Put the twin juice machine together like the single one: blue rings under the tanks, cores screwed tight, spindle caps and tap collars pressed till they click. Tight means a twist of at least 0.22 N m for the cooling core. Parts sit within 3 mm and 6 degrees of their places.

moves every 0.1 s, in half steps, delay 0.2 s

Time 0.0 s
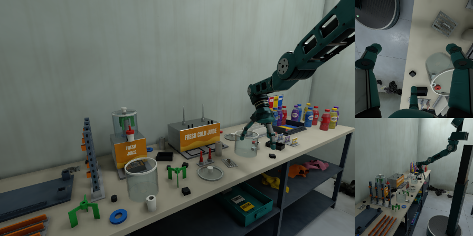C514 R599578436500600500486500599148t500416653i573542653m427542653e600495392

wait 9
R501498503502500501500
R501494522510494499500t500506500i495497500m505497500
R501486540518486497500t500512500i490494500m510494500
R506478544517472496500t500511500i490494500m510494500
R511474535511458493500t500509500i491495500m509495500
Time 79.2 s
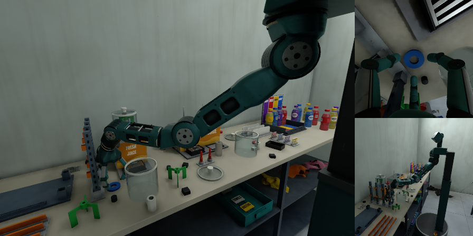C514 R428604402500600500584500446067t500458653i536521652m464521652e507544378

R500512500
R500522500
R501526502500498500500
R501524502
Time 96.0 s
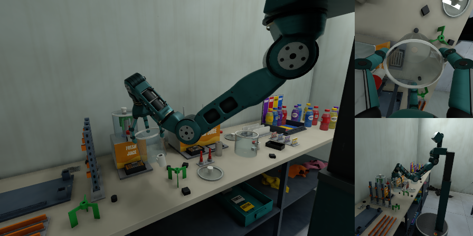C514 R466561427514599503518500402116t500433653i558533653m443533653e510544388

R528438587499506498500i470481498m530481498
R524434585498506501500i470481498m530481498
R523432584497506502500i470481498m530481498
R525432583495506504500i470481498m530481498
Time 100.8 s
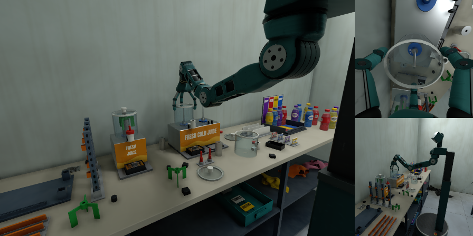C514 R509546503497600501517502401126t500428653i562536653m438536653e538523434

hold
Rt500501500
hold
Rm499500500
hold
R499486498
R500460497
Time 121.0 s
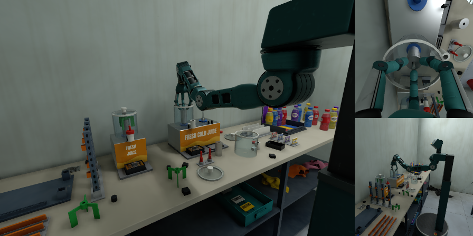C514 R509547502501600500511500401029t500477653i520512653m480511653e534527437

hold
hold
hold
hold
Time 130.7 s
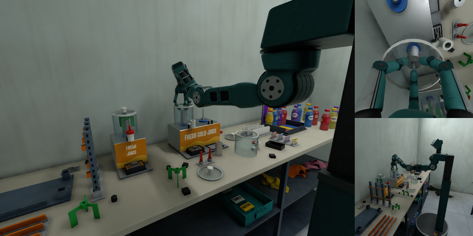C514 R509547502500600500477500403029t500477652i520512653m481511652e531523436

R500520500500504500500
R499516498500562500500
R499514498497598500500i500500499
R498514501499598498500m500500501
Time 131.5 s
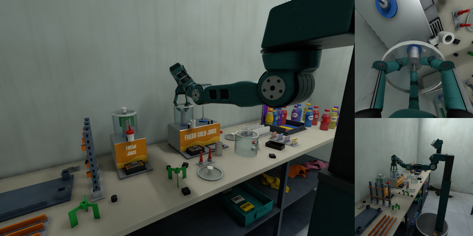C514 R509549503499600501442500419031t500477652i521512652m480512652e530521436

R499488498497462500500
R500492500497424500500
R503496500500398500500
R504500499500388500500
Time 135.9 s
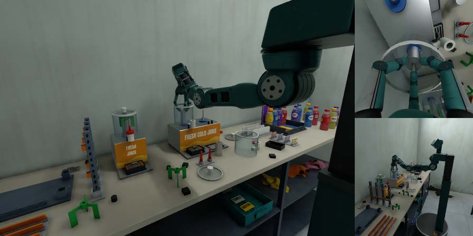C514 R509549502499600501457500409030t500476653i520512652m480512652e531525436

R500500500499522498500t500502499
R500488500499476498500
R500490500499434498500
R502494499500404500500
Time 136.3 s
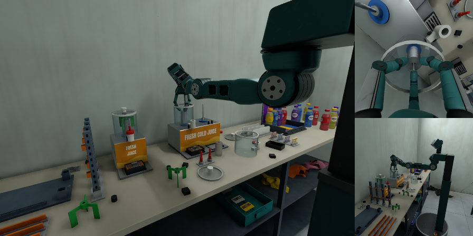C514 R509549502499600500434500424031t500476652i520512653m480512653e529514436

R503500498500390500500t500499500i500500499
R503502500502394499500
R501512502502446499500t500499501
R500520500500512500500
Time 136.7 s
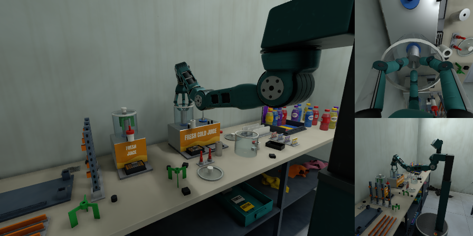C514 R509548502500600500500500400030t500477652i520512653m480512653e533527436

R499516498498566501500
R499514498498598501500
R498512501499600498500
R498512501499588498500i500500501
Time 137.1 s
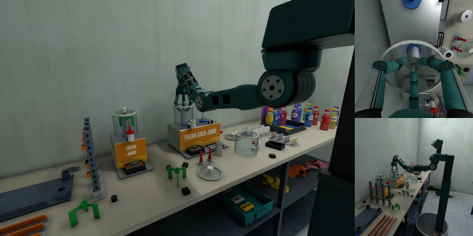C514 R509549502499600500483500401031t500476653i520512652m480511652e533529436

R500510500499576498500t500502500
R500500500499534498500t500502499
R500490500499482498500i499499500
R500488500499436498500
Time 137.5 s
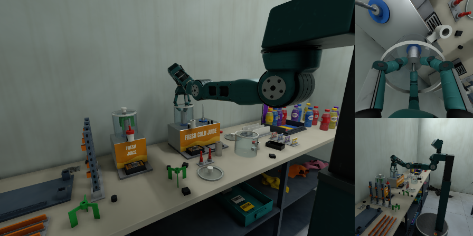C514 R509549502499600501431500428031t500476653i521512653m480512653e529516436

R502492499499406498500
R503500498500392500500
R503504500500392500500t500499501
R502512503
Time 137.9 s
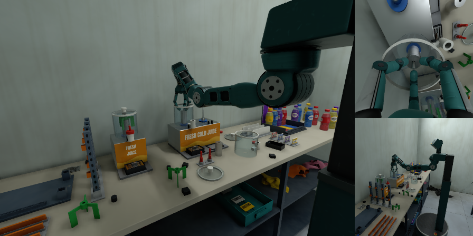C514 R509548502500600500477500403030t500477652i520512653m480512653e531524436

R501520502500504500500
R499516498500562500500
R496514498498598501500
R497514500500600500500t500501499
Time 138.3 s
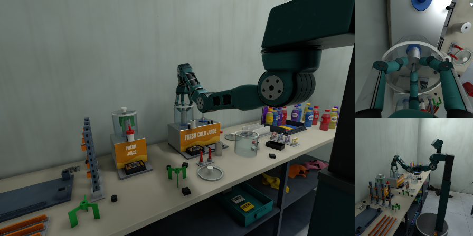C514 R509549502500600500503500400030t500476653i520511652m480512653e535530437

R498512501499590498500t500502499
R498510501499580498500
R500500500499538498500
R500490500499488498500t500503499i499500499
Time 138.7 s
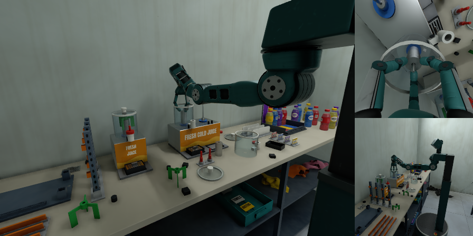C514 R509550502499600500439500421032t500475653i521512653m480512653e530520436

R500488500499442498500m501500499
R500492500500408500500t500502500
R502498499500392500500t500499501
R503502500500388500500
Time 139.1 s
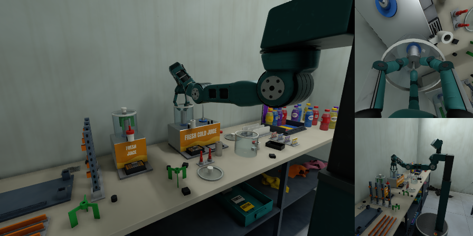C514 R508548502500600500456499410029t500478652i520511652m480512652e530519436

R503502500502420499500
R501502502501466502500
R500500500
R500500500500500500500
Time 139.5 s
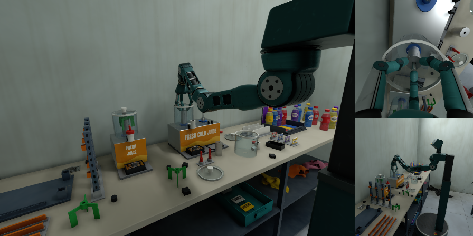C514 R509548502500600501521501402029t500477653i520512652m480511652e535530437

hold
hold
R502508499499514498500
R502520499499534498500
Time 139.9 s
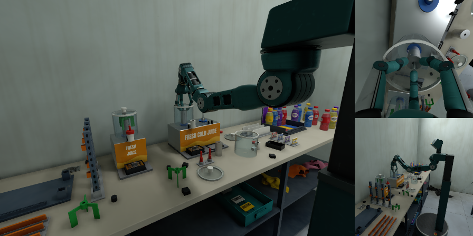C514 R509548502500600501522501402029t500477653i520512652m480511652e536530437

R500518500500564500500
R500514500498594501500i500500501m499500501
R498514501499598498500
R500514503499580498500
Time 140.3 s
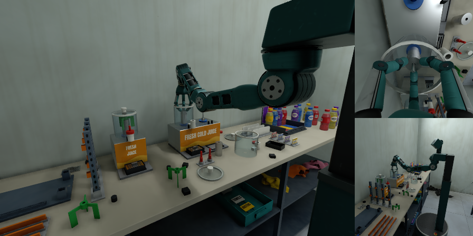C514 R509550502499600500486500401030t500476653i520511652m480511651e534529436

R501512502499568498500i500500501
R501510502499556498500m499501502
R501500502499516498500
R501490502499470498500
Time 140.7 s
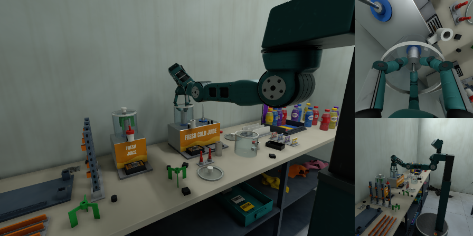C514 R509550502499600501434500425030t500476653i520512652m480511652e529518436

R501490502499430498500t500501499
R500494500500404500500
R502500499500394500500m501500499
R502504499500394500500i500500499
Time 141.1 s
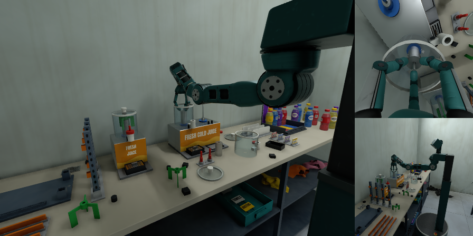C514 R509548502500600500460500408030t500477652i520512653m479512654e530520436

R501512502500446500500
R501520502500512500500
R499516498498566501500
R499516498498598501500t500500501
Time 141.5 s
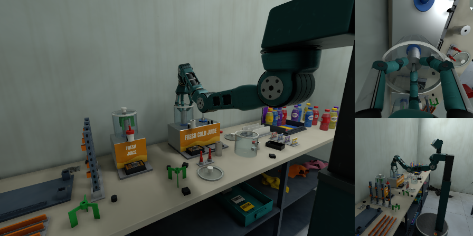C514 R509549503500600500512500401029t500477652i520512652m480512652e535530437

R498514501499596498500i500500501
R500512503498578497500
R500512503499568498500m499501501
R501508502500550497500
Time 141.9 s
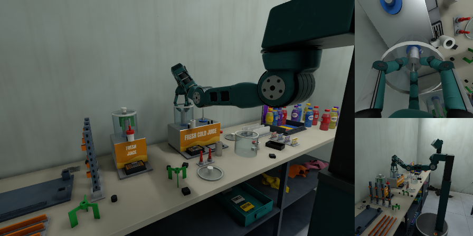C514 R509550502499600500452500412030t500476653i521512652m481511652e531524436

R500496500500508497500
R500490500499462498500
R501492502497426500500
R503496500500404500500
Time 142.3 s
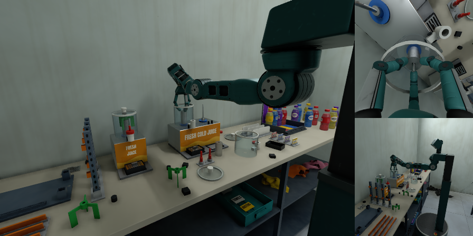C514 R509549502500600500436500423031t500476653i521512653m479512653e529515436

R502500499500392500500
R502504499500402500500
R501512502500458500500
R501520502500522500500
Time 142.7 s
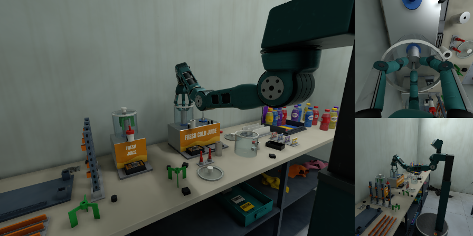C514 R509548502501600500503500400030t500477653i520512653m479512653e533528437

R499516498500574500500
R499514498500600500500m501499500
R498514501499594498500t500500499
R498512501499578498500t500501499
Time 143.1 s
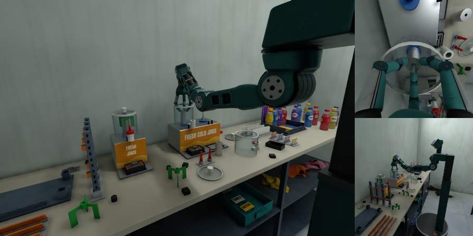C514 R509550502500600500479500402031t500476653i520512652m479512653e533529436

R498512501499570498500
R500504503
R501490502499494498500m502499500
R501486502500450500500t500502499i498499499
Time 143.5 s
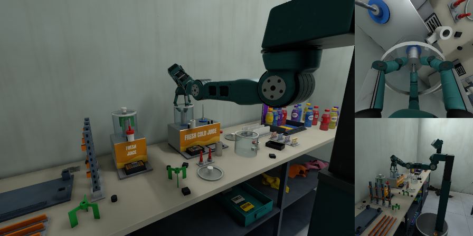C514 R509550502500600500431500427032t500476652i521512653m479512653e529516436

R500492500500416500500t500501500
R502498499500398500500m499500500
R502500499500390500500
R503508500500416500500
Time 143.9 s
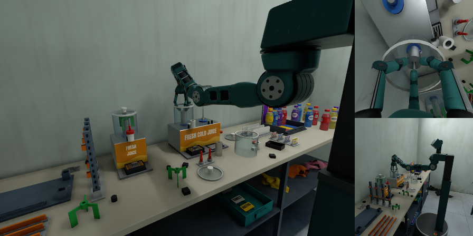C514 R509548502500600499470499405029t500477652i520511652m481511653e531522436

R501518502500480500500
R500520500500542500500i501500500
R499516498500586500500
R497514500499600498500
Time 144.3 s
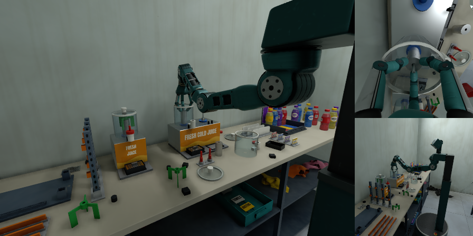C514 R509550502500600500508500400029t500477652i520511652m480512652e535530437

R498514501499588498500i501501501
R498512501499574498500
R498512501499564498500i501501501
R498502501500526497500i501501502
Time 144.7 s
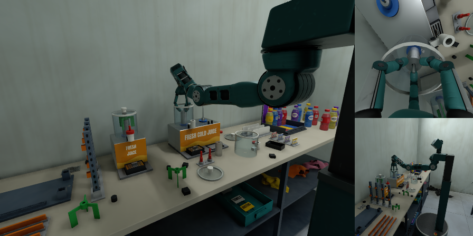C514 R509550502500600500446500416030t500477652i520511651m480512652e530522436

R498490501500480497500
R498490501500438500500m501500500
R500494500498408501500
R503498498500392500500i499500499
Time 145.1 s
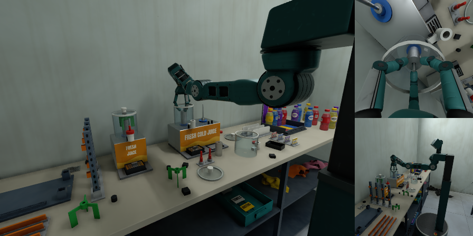C514 R509549503500600500442500419031t500477652i521512653m479512653e529516436

R504500499500390500500
R503502500500424500500
R500502503501468502500
hold
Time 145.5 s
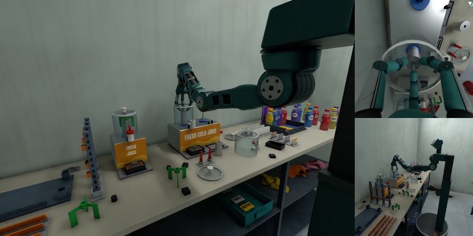C514 R509549502501600500515500401030t500477652i520512653m480512652e535529437

hold
R500510497500520500500
R500520497499544498500
R499516498499576498500
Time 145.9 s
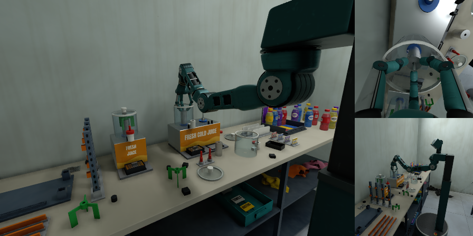C514 R509549503500600500520500402030t500477652i520512652m480512652e536530437

R499514498499598498500
R497514500499592498500
R498512501499576498500
R500512500499568498500
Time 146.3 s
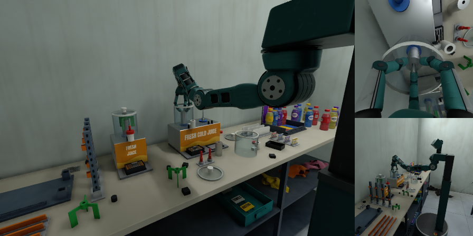C514 R509550502500600501463500407030t500477652i521512652m480511652e532526436

R500506500499544498500
R500494500499500498500m500500501
R498488501497458500500t500500501
R500492500498422501500
